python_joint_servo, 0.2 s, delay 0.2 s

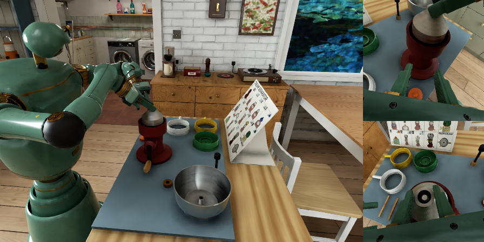R joints 107 24 -77 119 -154 99 38, 529 9 248, 67 34 -66, 45 -89 0, 35. L joints 90 67 -70 135 -111 55 -4, 462 123 198, 40 -69 -60, -86 -51 0, 41. Torso joints 238. Base. Camera 720 -783 593, -8 89 -45, 100 9 1
right.servo_j([1.870, 0.427, -1.349, 2.081, -2.694, 1.720, 0.669])
right.gripper.move(0.035)
left.servo_j([1.578, 1.166, -1.223, 2.360, -1.932, 0.966, -0.064])
left.gripper.move(0.041)
torso.move(0.238)
base.move(0.000, 0.000, 0.000)

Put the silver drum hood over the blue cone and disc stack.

right.servo_j([1.876, 0.441, -1.413, 2.099, -2.695, 1.659, 0.737])
right.gripper.move(0.026)
left.servo_j([1.580, 1.167, -1.222, 2.361, -1.930, 0.968, -0.064])
